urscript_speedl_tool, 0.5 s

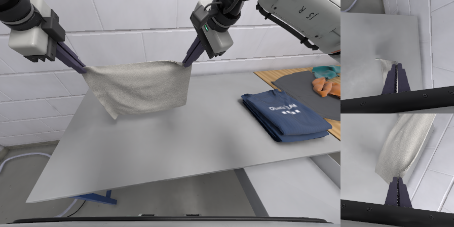R 64 192 433, -30 82 49, -42 -58 70, 3. L -307 187 377, -7 87 49, -13 -50 86, 5. Base. Head 0 48. Camera 1325, 0 74 67, 100 0 0

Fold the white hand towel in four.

speedl(in_tool([0.059, -0.024, 0.017, 0.08, -0.01, 0.01]), a=5) # right
rq_move(255) # right
speedl(in_tool([0.052, -0.036, 0.001, 0.10, 0.00, 0.00]), a=5) # left
rq_move(255) # left
set_base([0.000, 0.000, 0.000])
set_head([0.00, 0.00])
